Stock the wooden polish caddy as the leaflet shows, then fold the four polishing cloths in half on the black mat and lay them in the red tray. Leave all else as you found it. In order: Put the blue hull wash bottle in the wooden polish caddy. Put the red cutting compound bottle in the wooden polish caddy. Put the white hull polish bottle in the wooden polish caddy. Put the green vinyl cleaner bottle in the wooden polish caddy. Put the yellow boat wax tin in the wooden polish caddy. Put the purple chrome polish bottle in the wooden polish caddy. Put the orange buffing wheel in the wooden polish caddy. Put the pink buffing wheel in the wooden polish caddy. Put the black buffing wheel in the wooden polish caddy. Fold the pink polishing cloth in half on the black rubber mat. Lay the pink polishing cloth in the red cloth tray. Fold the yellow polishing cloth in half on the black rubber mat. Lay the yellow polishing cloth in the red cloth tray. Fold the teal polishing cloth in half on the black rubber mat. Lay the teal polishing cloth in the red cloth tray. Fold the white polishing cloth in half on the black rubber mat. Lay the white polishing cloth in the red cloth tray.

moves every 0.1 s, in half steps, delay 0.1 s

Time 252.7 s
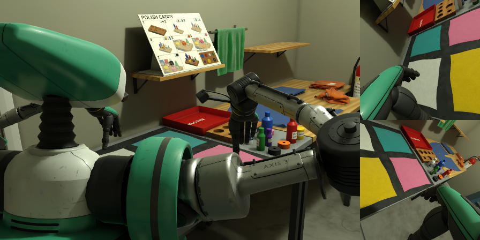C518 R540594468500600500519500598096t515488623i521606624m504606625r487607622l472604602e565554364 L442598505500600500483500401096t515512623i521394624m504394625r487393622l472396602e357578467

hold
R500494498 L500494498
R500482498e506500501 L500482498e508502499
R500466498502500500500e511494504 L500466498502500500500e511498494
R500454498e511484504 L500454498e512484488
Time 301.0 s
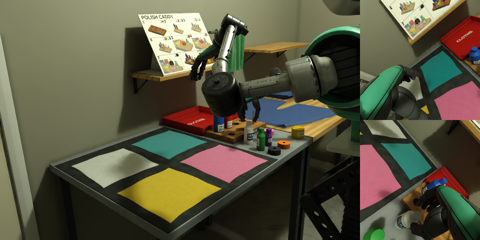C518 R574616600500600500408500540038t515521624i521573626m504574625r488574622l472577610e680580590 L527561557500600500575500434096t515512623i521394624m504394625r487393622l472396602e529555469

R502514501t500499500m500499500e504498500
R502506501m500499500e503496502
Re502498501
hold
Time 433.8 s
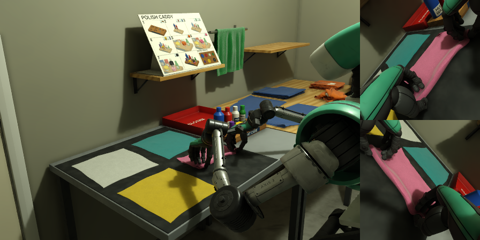C518 R556641574494600506409491542010t516537622i521561625m504564624r488560621l473562609e662619571 L519641542494600507536509407021t515469623i521434625m504433625r488435622l472433610e532623436

Rt500496502i500502501r500501500l500501500 L501502501t500499500i500502500m500501500r500504500l500504500
Rt499493502i500503501r500504500l500504500 Lt500495499i500505499m500502500
R499502499t499492502 Lt501488497i500507498m500503499
Rt499494502i500501500r500501500l500501500 Lr500502500
Rt500494502i500499500m500499500 Lt501487496i499507498m500504499r500502500l500502500
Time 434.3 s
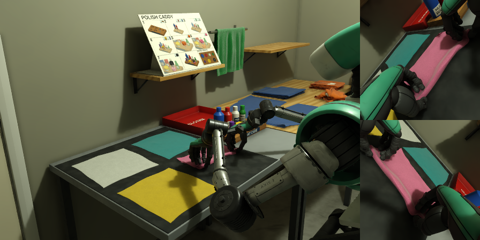C518 R555641574493600506409491542013t515535623i521563625m504563625r488564621l473566609e662619571 L519641542494600507536508407009t516462622i521440624m504436625r488439622l472437610e532623436

Rt500498501i500497500m500497500r500498500l500497500 Lt501490496i499506498m500504499
Rt500501501i500495500m500495500r500495500l500495500 Lt502486494i499509497m500505498r500502500l500502500
Rt500502501i500495500m500495500l500495500 L501500501t502486494i500510497m500505499l501502500
Ri500495500m500495500r500495500l500495500 Lt502486494r500502500
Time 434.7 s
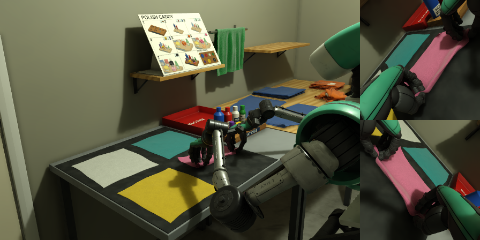C518 R555641574494600506409491542009t515536624i521560625m504560625r488560622l472561609e662619571 L520641542494600507536508407000t516456620i520442624m504441623r488441622l472439610e532623436

Rt500503500i500495500m500495500r500495500l500495500 Lt502485493i500512496m500504499r500502500l500502500
Rt500504500i500494500m500495500r500495500l500495500 Lr500503500l500502500
Rt500505500i500494500m500494500r500495500l500495500 Lt502485493i499513495m500504498l500502500
Rt500506500i500494499m500494499r500495500l500494500
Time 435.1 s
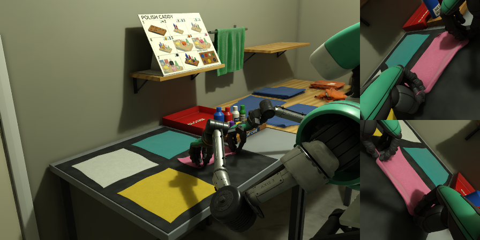C518 R555641574494600506409491542003t515537625i521554626m504556626r488554622l472555609e662619571 L520641542494600507536508407000t516455620i521442624m504442623r488444622l472442610e532623436

Rt500508499i500493498m500493499r500495500l500494500 Lt502484493m500504499
Rt500509499m500493499r500495500 Li499514495l500501500
Rt500508499i499497499m500498499 Lr500501500
Rt501516494i499492497m501495497 Li499515495m500505498l500501500
